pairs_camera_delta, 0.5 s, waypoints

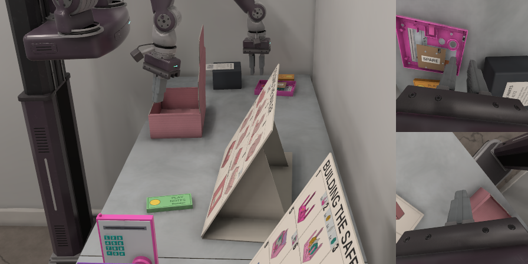R -113 -98 1406, -15 89 43, -77 -37 52, 0. L 222 -229 1879, 6 91 42, -96 -6 27, 23. Base. Camera 666, -5 -91 -42

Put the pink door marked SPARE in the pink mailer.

R: position x=+1 y=+0 z=+0 grip=+1 | L: position x=+5 y=+47 z=+28 rotation rx=+0.4 ry=+0.9 rz=+0.2 | base forward=+0 left=+0 turn_left=+0.0
